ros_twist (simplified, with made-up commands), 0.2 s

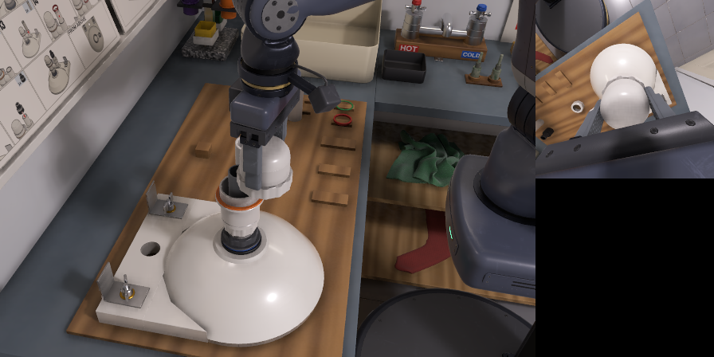R 478 236 1050, 0 0 -100, 21 98 0, 66. Base. Camera 369 777 1494, 14 -75 -65, -98 -21 2

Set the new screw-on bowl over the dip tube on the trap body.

twist: {linear: {x: 0.088, y: -0.060, z: 0.001}, angular: {x: 0.00, y: 0.00, z: 0.00}}
gripper: {position: 0.060}
cmd_vel: {linear: {x: 0.000, y: 0.000}, angular: {z: 0.00}}
